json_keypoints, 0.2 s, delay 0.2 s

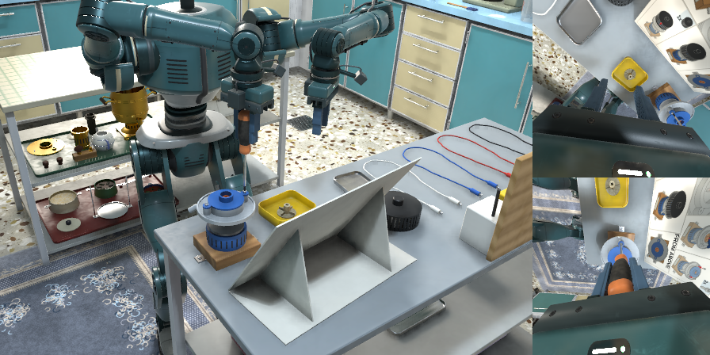R 458 -1 296, 0 -1 -100, 88 47 0, 29. L 391 224 252, 0 -1 -100, 70 -72 1, 47. Base. Camera 1437 -393 822, -78 35 -51, 40 92 2
{"right": {"points": [457.5, 0.0, 416.3, 436.2, -12.8, 296.3, 479.2, 10.5, 296.2]}, "left": {"points": [390.6, 225.2, 372.0, 414.2, 199.6, 252.3, 367.1, 247.9, 251.7]}, "base": [0.0, 0.0, 0.000]}

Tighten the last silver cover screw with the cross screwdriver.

{"right": {"points": [457.9, -1.3, 421.3, 450.1, -7.8, 301.4, 465.3, 5.1, 301.3]}, "left": {"points": [391.0, 225.3, 371.8, 414.6, 199.7, 252.1, 367.5, 248.0, 251.5]}, "base": [-0.1, 0.1, 0.000]}
